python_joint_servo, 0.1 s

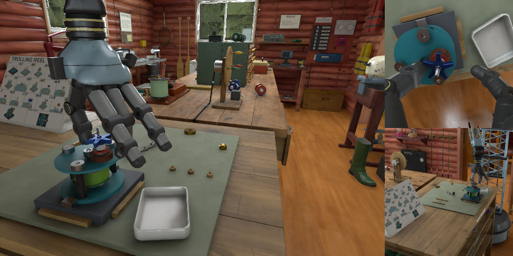R joints 17 75 30 81 -52 38 -124, 804 34 1048, 0 -1 -100, -95 33 0, 74, tips 0 -50 176, 30 125 157, 0 48 178, -30 122 159. Torso joints 936. Camera 551 377 1223, 21 -91 -35, -97 -23 1
arm.servo_j([0.289, 1.306, 0.522, 1.418, -0.903, 0.667, -2.166])
arm.gripper.move(0.074)
arm.move_thumb(0.000, -0.050, 0.176)
arm.move_index(0.030, 0.125, 0.157)
arm.move_middle(0.000, 0.048, 0.178)
arm.move_ring(-0.030, 0.122, 0.159)
torso.move(0.936)

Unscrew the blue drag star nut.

arm.servo_j([0.288, 1.300, 0.521, 1.429, -0.904, 0.663, -2.160])
arm.gripper.move(0.075)
arm.move_thumb(0.000, -0.050, 0.175)
arm.move_ring(-0.030, 0.126, 0.156)
